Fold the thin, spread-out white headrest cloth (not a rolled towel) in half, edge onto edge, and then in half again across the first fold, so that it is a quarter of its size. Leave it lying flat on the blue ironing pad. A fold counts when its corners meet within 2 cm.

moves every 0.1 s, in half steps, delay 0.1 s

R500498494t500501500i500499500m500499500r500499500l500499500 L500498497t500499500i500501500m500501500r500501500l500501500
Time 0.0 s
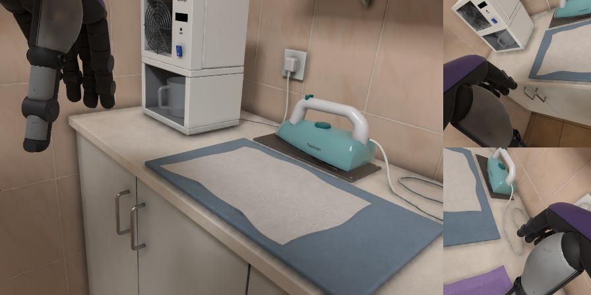C522 R616555355500600500509500600168t526481716i537682718m507683719r478684713l451681680e648535217 L451543377500600500493500400168t526518716i537318718m507317719r478316713l451319680e327472348

R492500503501498501500t500509501i500491501m500491500r500491500l500493504 L501498499494500497500t500491501i500509501m500509500r500509500l500507504
R485500510503494500500t500513501i500486501m500488500r500488500l500492504 L503498503484500490500t500488501i500514501m500512500r500512500l500508504
R478502517506492500500t500515501i500487500m500488500r500488500 L506500508471500483500t500485501i500513500m500512500r500512500
R472502523508492500500t500513500i500489500m500488500r500488500l501493503 L507502513460498475500t500487500i500511500m500512500r500512500l501507503
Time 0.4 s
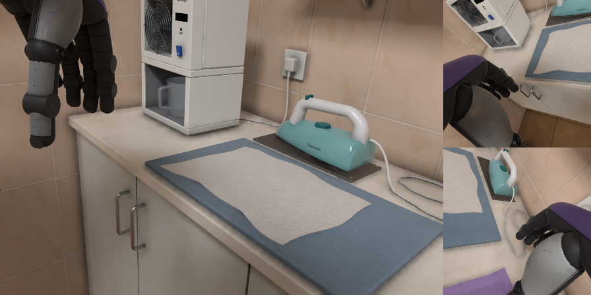C522 R614556357500600501506499600152t526493717i537670720m507673719r478673713l452672685e648534217 L453543377504600492492492401153t527508717i537330720m507327719r478327713l451328685e326474348

R468504525510490501500t500513500i500488500m500488500r500488500l500491504 L507504515456496468500t500487500i500512500m500512500r500512500l500509504
R468502525511488503500t500512500i500488500m500488500r500488500l499487504 L507504515456496465500t500488500i500512500m500512500r500512500l499513504
R468504525511490503500t500513500i500488500m500488500r500488500l499488503e508430500 L509506514458494465500t500487500i500512500m500512500r500512500l499512502
R471504524510490501500t500512500i500488500m500488500r500488500l499488500e510408498 L510508513460492464500t500488500i500512500m500512500r500512500l500512500
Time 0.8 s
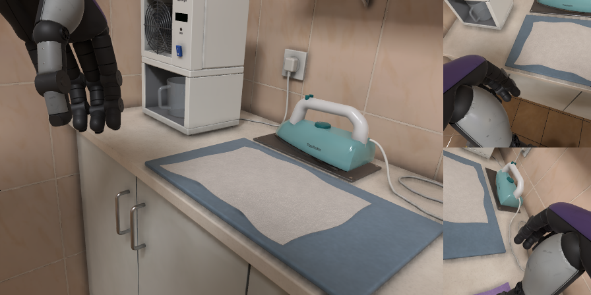C522 R607556364499600506498494600120t527509718i537654719m507657719r478658713l453653692e649530218 L456543378525588460489461408120t527491718i537346719m507343719r478342713l452347692e317488350

R471504524509490503500t500510500i500488500m500488500r500488500l499496498e508388500 L509508511463488461500t500490500i500512500m500512500r500512500
R474502524510492504500t500510500i500488500m500488500r500488500 L506510511464484460500t500490500i500512500m500512500r500512500l499510499
R478504523510492504500t500510500i500488500m500488500r500488500l500493499e500382503 L507512507464482460500t500490500i500512500m500512500r500512500l499512500
R479500524513492504500t500509500i500488500m500488500r500488500l500488500e494388509 L509510506465480461500t500491500i500512500m500512500r500512500l500513500
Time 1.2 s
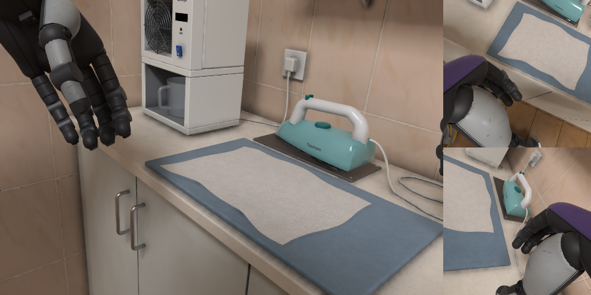C522 R601558371499600508490492599090t527524718i537638719m507641719r478642713l452645691e650511217 L460544379550563440482440422091t527477718i537362719m507359719r478358713l452359691e309507349

R472506529513490504500t500509500i500490500m500488500r500488500l500488500e489372520 L510510504467478462500t500491500i500510500m500512500r500512500l500506500
R468506533511492503500t500509500i500495500m500495500r500495500l500495500e482368536 L509514506465476464500t500491500i500505500m500505500r500505500l500503500
R467502532511492503500t500502500i500497500m500495500r500495500l500497500e481400546 L506516508464474465500t500492500i500503500m500505500r500505500
R471502530511492503500t500503500e482422547 L511512505464472465500t500499500i500503500m500502500
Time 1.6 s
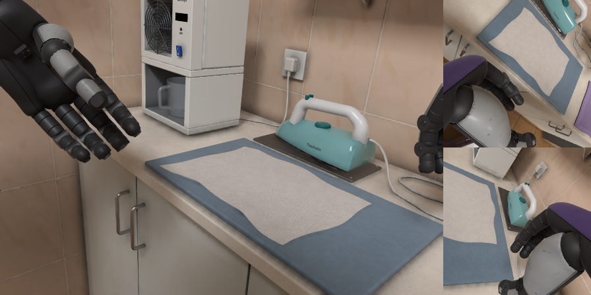C522 R594559379497599513483487598067t527535718i537627719m507629719r478630713l452632691e648491220 L464545381572530438475428436067t527465718i537373719m507371719r478370713l452369691e299527344

R472504529510492504500t500499500m500499500 L513512501463470469500t500492499i500507499m500505499
R468504530510492504500t500506499i500497499m500499499 L514512500463468472500t500498500i500502500m500501500
R469504532510492504500t500503500i501500500m500499500 L514510503461468477500t500492499i500502500m500502500
R471504530509492503500t500504500i500498500 L514508500459468479500t500503500i500496500m500499500
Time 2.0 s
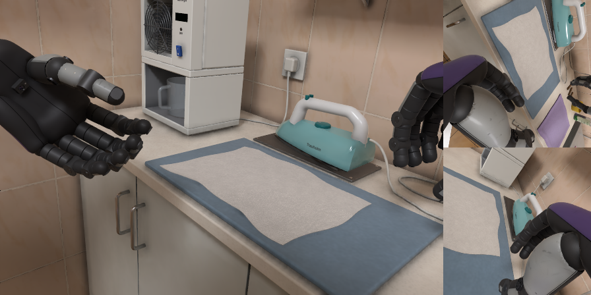C522 R588561387495599516476484596062t527537717i537624719m507627719r478627713l452631691e645478227 L468545383588496452470418451058t527460717i537378719m507375719r478373713l452369691e292545337

R472504529509492503500t500506499i500497500m500497500 L514508500457468484500i500497500
R471504530509492503500t500499500i500501500m499500500 L516508498457470487500m500499500
R471502530507492501500m500501500 L516506498456470488500e497508494
R471504530507492501500 L517504500456472491500
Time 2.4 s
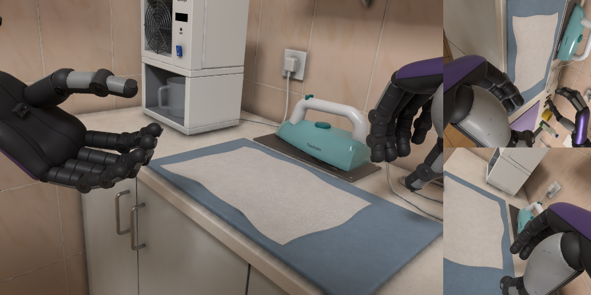C522 R581562395494598517469482593058t527540717i537624719m507625719r478627713l452631691e642472236 L472545385594473480468410471062t527462717i537375719m507374719r478373713l452369691e287552331

R472504529507492501500 L517502500459474494500
R475504526504494501500 L517500500463478495500e506466517
R478502523504494501500 L517500500465480496500e510458521
R481502520504494501500 L514502500469482498500e514466520
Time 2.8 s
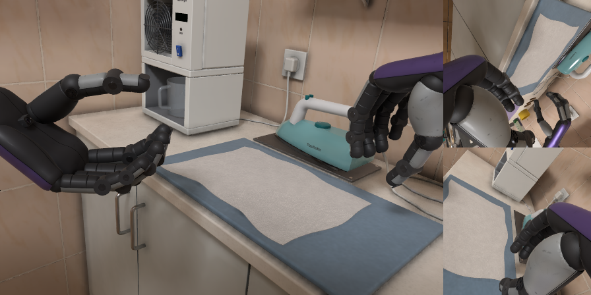C522 R576564401493598517463482591062t527538717i537626719m507626719r478627713l452631691e639468246 L476545388593463508464407493062t527462717i537375719m507374719r478373713l452369691e284547332

R483502517504496501500 L513500498473484499500e517468520
R485502516504496501500 L514500497475486500500e521480518
R483500517504496501500 L515500496475484500500e528510514
R481502520504496501500 L518502495470482499500e536542509
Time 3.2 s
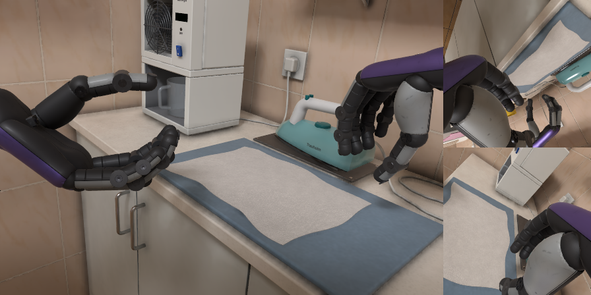C522 R572565406493598517459481589062t527538717i537626719m507626719r478627713l452631691e637467252 L478545390589464528461408507062t527462717i537375719m507374719r478373713l452369691e285540334

R479502524503494500500 L523502497467480496500e544558506
R478504526500492500500 L527504498465476496500e558564506
R474504530501492501500 L531504502459472496500e574566510
R474506533503492500500 L534506505458468498500e588560516
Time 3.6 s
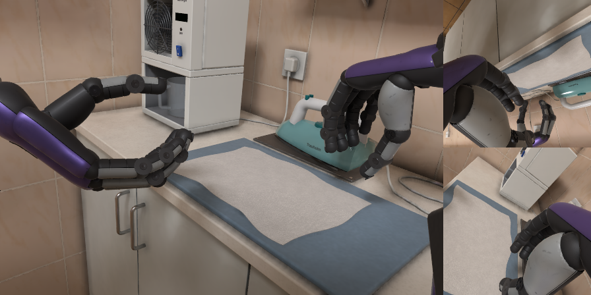C522 R567566412492598516454482587062t527538717i537626719m507626719r478627713l452631691e635468260 L482547393582474551458412523062t527462717i537375719m507374719r478373713l452369691e294552335

R474508533501492499500 L537508508460466501500e599544521
R474506533500494500500 L538510509462462505500e609524528
R472504534501494501500 L538510509462462510500
R475506534501492499500 L538510509463464515500
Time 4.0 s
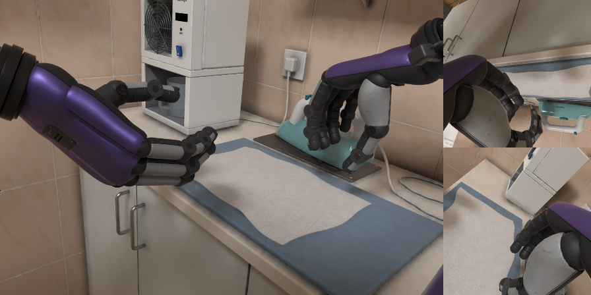C522 R561568420492599514448484584062t527538717i537626719m507626719r478627713l452631691e631470270 L488551398564496576452420536062t527462717i537374719m507374719r478373713l452369691e315561340

R475508534501492499500 L540512511463466518500
R474506536501492499500 L538514509464466520500
R475506534500492500500 L537512508462466522500
R475506534499494499500 L534510508461468520500
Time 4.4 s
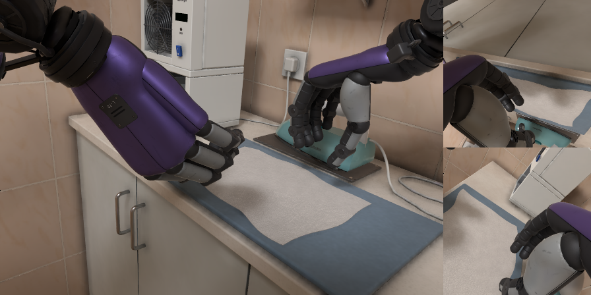C522 R556570428493599511442487580062t527538717i537626719m507626719r478627713l452631691e626472281 L494556402541526588452425545062t527462717i537374719m507374719r478373713l452369691e342553348

R474506536500494497500 L531512508459468519500
R474506533500494497500 L528512508459470513500e596434507
R478504529500494497500 L528510508459470508500e571420507
R483504523499494499500 L523506511458472501500e552418506
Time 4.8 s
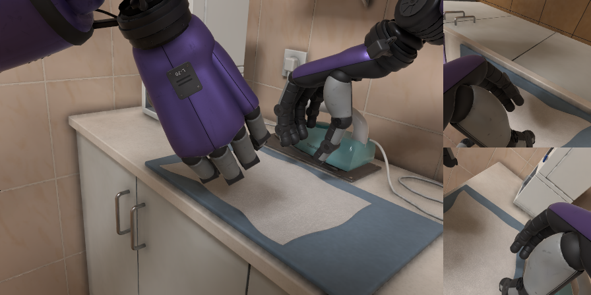C522 R551572436494600507437490577062t527538717i537626719m507626719r478627713l452631691e619475292 L498562404513558581450434556062t527462717i537374719m507374719r478373713l452369691e368538351

R485500519 L517504514455476495500e537432502
R490500510501500499500 L513504515453480488500e520452500
L510504515453480482500e511464500
R499496496503500500500 L504502515454482478500e500478500
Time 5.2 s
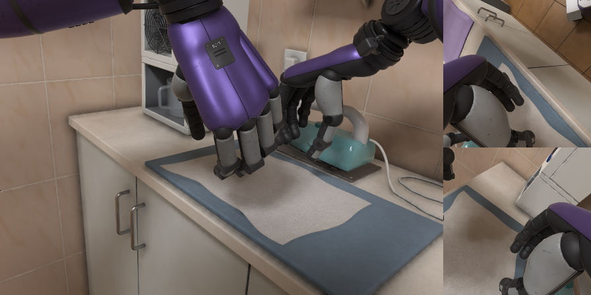C522 R548573440494600506435492576062t527538717i537626719m507627719r478627713l452631691e614477298 L502565405500583556438456565062t527462717i537374719m507374719r478373713l452369691e379520351

R501496496 L502502516457482475500e493488502
L499502516461484474500e487498502
L496504513468486475500e487504504
L496502510476488479500e492504503
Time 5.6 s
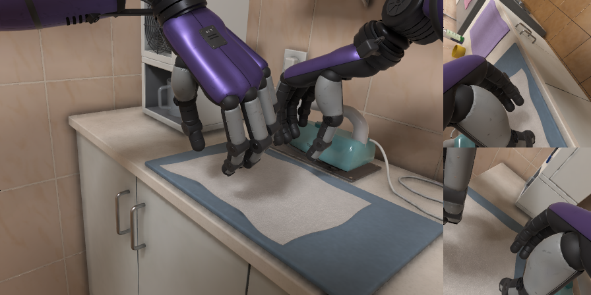C522 R548573440494600507435491575062t527538717i537626719m507627719r478627713l452631691e615477298 L503567407508596526425489565062t527462717i537374719m507374719r478373713l452369691e378514352

L497500506483490483500e493504502
L497498503491494489500
hold
hold
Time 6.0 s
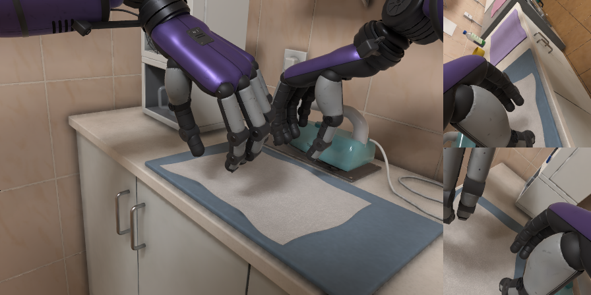C522 R548573440494600507435491575062t527538717i537626719m507627719r478627713l452631691e615477297 L503567407517598514421505561062t527462717i537374719m507374719r478373713l452369691e373514353

hold
hold
hold
L497496497
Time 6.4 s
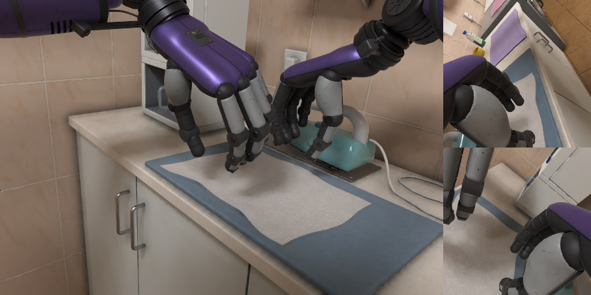C522 R548573440494600507435491575062t527538717i537626719m507627719r478627713l452631691e615477298 L503568407517597515421505561062t527462717i537374719m507374719r478373713l452369691e372515353

R501496496
hold
hold
hold
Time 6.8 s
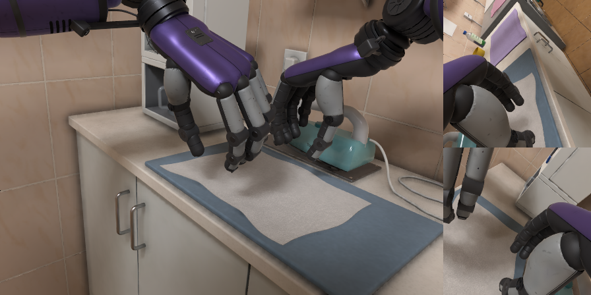C522 R548572440494600507435491575062t527538717i537626719m507627719r478627713l452631691e615477297 L503567407517597515421505561062t527462717i537374719m507374719r478373713l452369691e372515353

R499502501497500494500 L513510501497504503500e566484486
R499504507494500492500 L528522505496508507500e613468473
R497512511494500492500 L534534505496510510500e635470458
R500530506494500492500 L525548502499508507500e624492458
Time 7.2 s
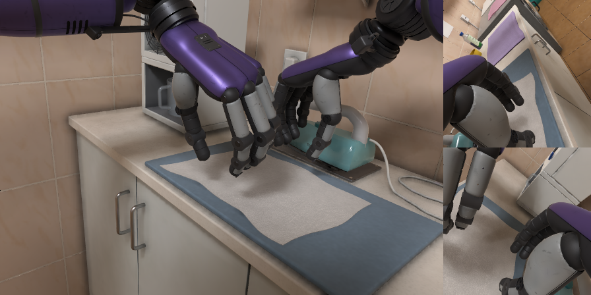C522 R548573441497600504435495576062t527538717i537626719m507626719r478627713l452631691e613476300 L507571408515598511424505565062t527462717i537374719m507374719r478373713l452369691e380511351

R497542503496500493500 L517556500502504507500
R496540501 L508550497503502506500
R500532500 L504538490
R503520497 L498520490
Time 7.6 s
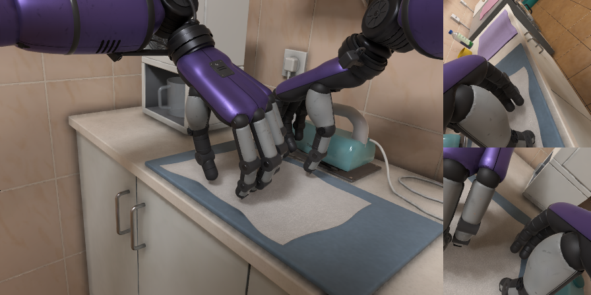C522 R548582442501600500435500576062t527538717i537626719m507627719r478627713l452631691e608478305 L510582409512599508426503568062t527462717i537374719m507374719r478373713l452369691e398511345

R499506496501500499500 L494506492
hold
hold
hold
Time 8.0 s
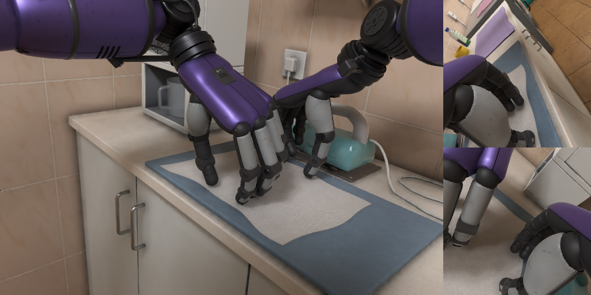C522 R548584442501600501435500576062t527538717i537626719m507627719r478627713l452631691e608479305 L510584409511599510426502567062t527462717i537374719m507374719r478373713l452369691e397512346

hold
hold
L497498492
Lt499500501
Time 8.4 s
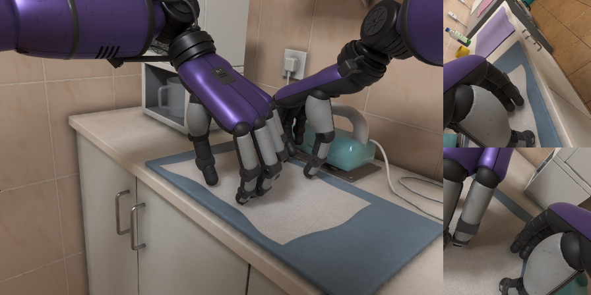C522 R548584442501600501435500576062t527538717i537626719m507627719r478627713l452631691e608479305 L510584409511599510426502567062t527462717i537374719m507374719r478373713l452369691e397512346

hold
hold
hold
L494500492
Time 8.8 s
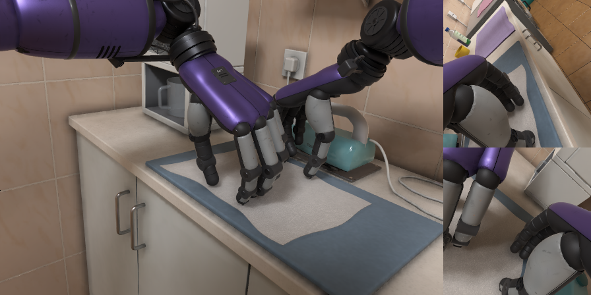C522 R548584442501600501435500576062t527538717i537626719m507627719r478627713l452631691e608479305 L511584409511599510426502567062t526462718i537374719m507374719r478373713l452369691e398512345

R500502497 L494502492
R500504497
R500508497 L496504493
R500510497
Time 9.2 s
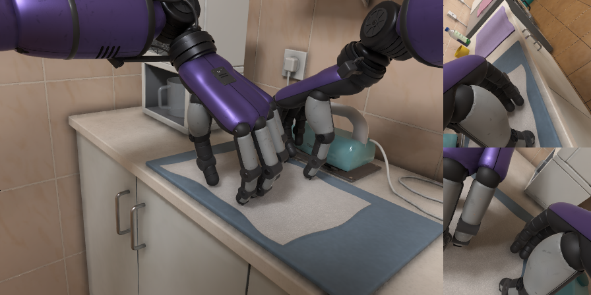C522 R548585442501600501435500576062t527538717i537626719m507626719r478627713l452631691e608479305 L511584409511599510426502567062t526462718i537374719m507374719r478373713l452369691e397512346

hold
hold
Lt501500499
L496506493
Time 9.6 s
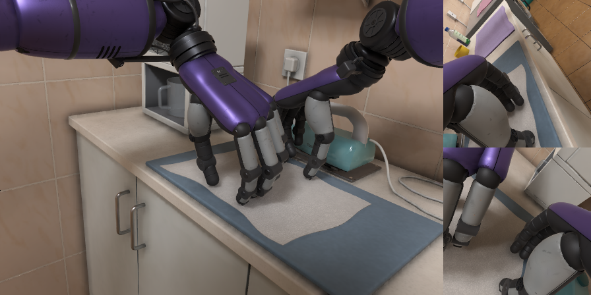C522 R548585442502600501435500576062t526537717i537625719m507626719r478627713l452631691e608479305 L511584409511599510426501567062t526462718i537374719m507374719r478373713l452369691e398512345

Rt500501501 Li500499500
Ri499501501 Lt501500500
Lr500502500l500503500
Ri499501501 Lt501497500i500501500r500505500l500506500
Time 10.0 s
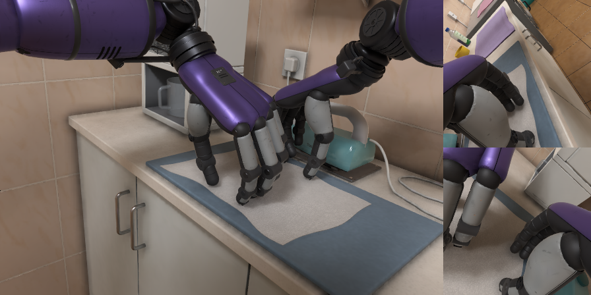C522 R548585442502600501435501576062t526538718i537625719m507626719r478627713l452631691e608479306 L511584409511599510426502568062t526462717i537374719m507374719r478373713l452369691e398512345

R503512497t500506499i500496500m500496500r500496500l500496500 Lt501492500i500504500m500502500
Rt500507499i500494500m500495500r500495500l500495500 Lt502485498i500508499m500504499
R503510497t500502499i500493499m500495500r500495500l500495500 Lt502477496i500513498m500507499r500502500
Ri500493499m500495500r500495500l500495500 Lt502480496i500513498m500507499r500503500l500503500
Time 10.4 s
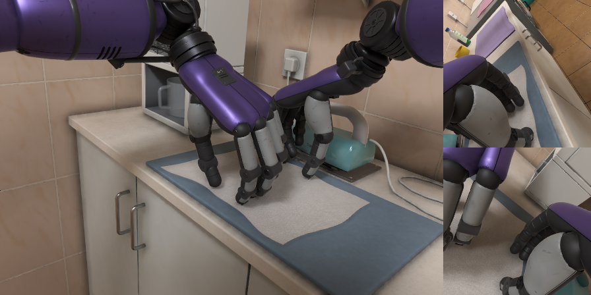C522 R548585442501600501435500576056t526541718i537623720m507622719r478623713l452626691e608479305 L511585409512599509426502568048t527452716i537378719m507377718r478378713l452375691e399513345

Rt500499500i500493500m500495500r500495500l500495500 L493506493t501486497i500511498m500507499r500505500l500505500
Rm500495500r500495500l500495500 Lt500491498i500509498m500506499r500506500l500506500
Ri500495500m500495500r500495500l500495500 Lt500493499i500508499m500506500r500506500l500506500
Rt500499500i500493499m500495500r500495500l500495500 Li500507500
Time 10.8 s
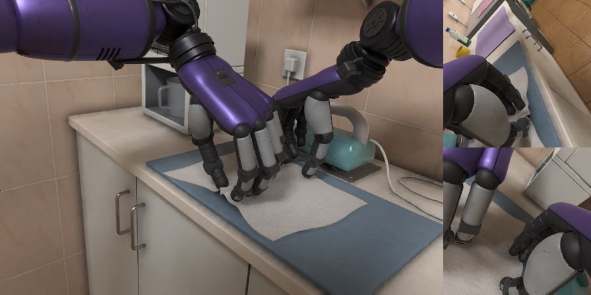C522 R548585442501600501435500576051t526540717i536618720m507616719r478616713l452620691e608479305 L511585409512599509426502567020t527434712i536391716m507386717r478384713l452381691e398513345

Ri500492499m500495500r500495500l500495500 L496504490t501495499i500505500m500504500r500504500l500504500
R503510494m500495500r500495500l500495500 L496506490t501495499i500505499m500505499r500505500l500505500
Ri500495500m500495500r500495500l500495500 Lt501495499i500505499r500505500l500505500
Ri500495500m500495500r500495500l500495500 Lt501496500m500504500r500504500l500504500
